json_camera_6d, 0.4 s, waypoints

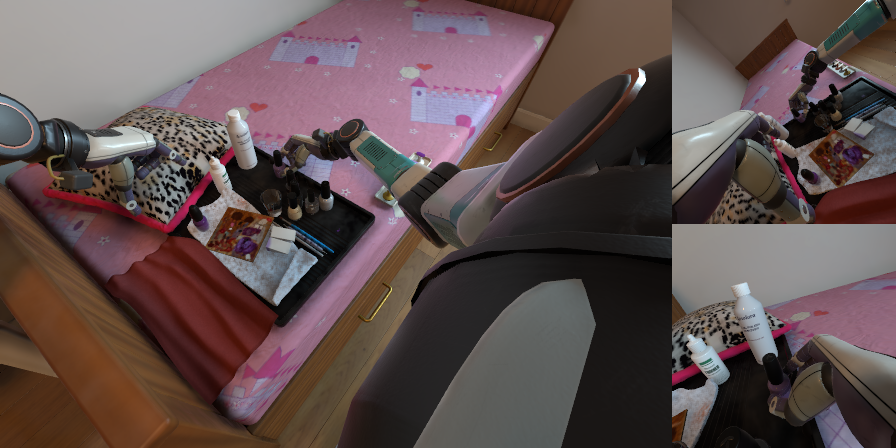R -141 -147 826, -71 63 32, -42 -73 54, 11, tips 15 28 122, 16 71 123, 6 37 86, -9 32 78, -19 33 71. L -301 -69 542, 4 53 85, -46 76 -46, 65, tips 15 10 122, 15 -104 118, 6 -36 87, -8 -31 78, -18 -32 70. Camera 615, 0 -59 -81
{"right": {"position": [-0.141, -0.147, 0.826], "rotation": [-0.573, -0.247, -0.782, -0.418, -0.732, 0.538], "gripper": 0.011, "thumb": [0.015, 0.028, 0.122], "index": [0.016, 0.071, 0.123], "middle": [0.006, 0.037, 0.086], "ring": [-0.009, 0.032, 0.078], "little": [-0.019, 0.033, 0.071]}, "left": {"position": [-0.301, -0.069, 0.542], "rotation": [0.889, 0.366, -0.275, -0.456, 0.764, -0.456], "gripper": 0.065, "thumb": [0.015, 0.010, 0.122], "index": [0.015, -0.104, 0.118], "middle": [0.006, -0.036, 0.087], "ring": [-0.008, -0.031, 0.078], "little": [-0.018, -0.032, 0.070]}}

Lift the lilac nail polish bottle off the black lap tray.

{"right": {"position": [-0.141, -0.147, 0.826], "rotation": [-0.572, -0.247, -0.782, -0.419, -0.732, 0.537], "gripper": 0.000, "thumb": [0.017, 0.045, 0.116], "index": [0.018, 0.056, 0.120], "middle": [0.006, 0.035, 0.083], "ring": [-0.009, 0.031, 0.074], "little": [-0.017, 0.032, 0.067]}, "left": {"position": [-0.301, -0.069, 0.542], "rotation": [0.890, 0.365, -0.274, -0.455, 0.765, -0.456], "gripper": 0.065, "thumb": [0.015, 0.010, 0.122], "index": [0.016, -0.104, 0.119], "middle": [0.006, -0.036, 0.087], "ring": [-0.008, -0.031, 0.077], "little": [-0.018, -0.032, 0.070]}}
